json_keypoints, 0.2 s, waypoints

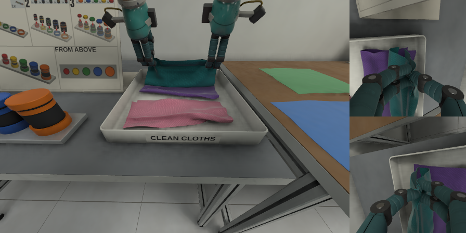R 590 -114 97, 43 -5 -90, -89 10 -44, 0, tips 0 10 140, 12 24 145, -12 23 145. L 595 78 88, 43 -6 -90, 90 -10 43, 0, tips 0 12 144, 12 -2 145, -12 -1 145. Base. Head 0 40. Camera 190 0 196, 77 0 -64, 0 -100 0
{"right": {"points": [537.7, -107.9, 204.9, 598.6, -115.3, 101.3, 580.7, -113.4, 92.6], "thumb": [0.0, 9.6, 139.8], "index": [11.5, 24.4, 145.2], "middle": [-11.5, 23.3, 144.9]}, "left": {"points": [543.7, 85.3, 196.2, 603.7, 76.8, 92.2, 585.8, 78.9, 83.6], "thumb": [0.0, 11.8, 143.7], "index": [11.5, -2.1, 144.8], "middle": [-11.5, -1.3, 145.2]}, "base": [0.0, 0.0, 0.000], "head": [0.001, 0.699]}

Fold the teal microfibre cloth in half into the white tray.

{"right": {"points": [534.7, -107.8, 200.9, 595.6, -115.3, 97.3, 577.7, -113.4, 88.6], "thumb": [0.0, 11.8, 138.7], "index": [11.5, 21.5, 144.4], "middle": [-11.5, 20.8, 144.8]}, "left": {"points": [539.6, 85.4, 193.1, 599.7, 76.8, 89.2, 581.8, 78.8, 80.5], "thumb": [0.0, 1.3, 139.0], "index": [11.5, 5.1, 141.7], "middle": [-11.5, 6.8, 141.0]}, "base": [0.0, -0.2, 0.000]}
